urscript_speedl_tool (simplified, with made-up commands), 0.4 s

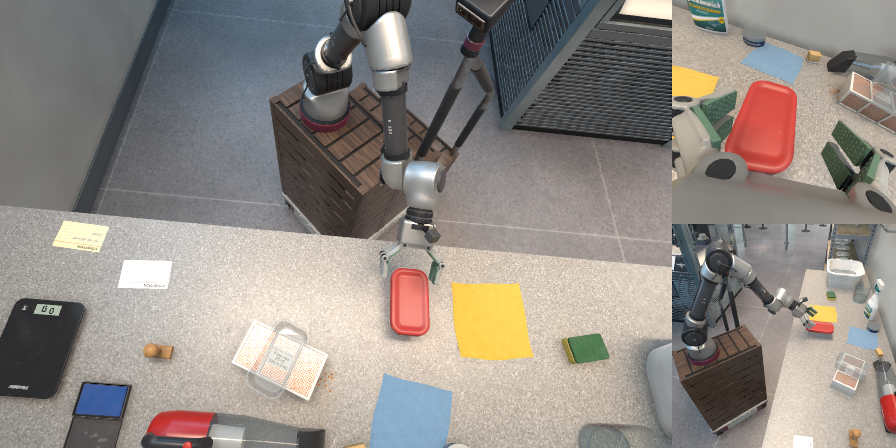R 238 852 224, -10 54 -83, -99 0 11, 112. Camera 971, 6 92 39, 100 -7 0

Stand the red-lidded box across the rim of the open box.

speedl(in_tool([-0.019, -0.032, -0.014, 0.04, 0.00, -0.04]), a=5)
rq_move(0)
